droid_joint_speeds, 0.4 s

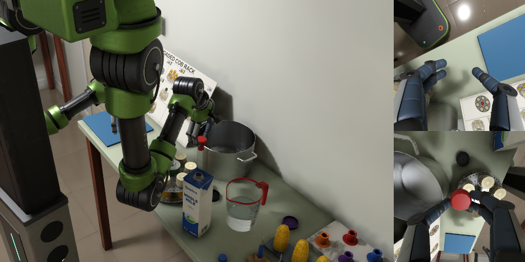R joints -21 -3 124 -11 -82 -165, 463 -97 1071, 1 -1 -100, -100 -7 0, 30, tips 0 -23 145, 12 26 146, -12 24 146. L joints -8 -21 128 -33 -84 -125, 363 241 1004, 0 0 -100, 64 77 0, 48, tips 0 33 145, 12 -32 146, -12 -32 147. Torso joints 785. Base. Camera -398 -859 1902, 61 55 -57, 69 -72 3

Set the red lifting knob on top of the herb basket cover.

[-0.45, -0.27, 0.11, -0.08, 0.13, 0.12, 0.87, 0.000, 0.000, 0.000, 0.000, 0.000, 0.000, 0.000, 0.000, 0.000, 0.00, 0.01, -0.01, 0.00, 0.00, 0.00, 0.62, 0.000, 0.000, 0.000, 0.000, 0.000, 0.000, 0.000, 0.000, 0.000, 0.000, 0.000, 0.000, 0.000]
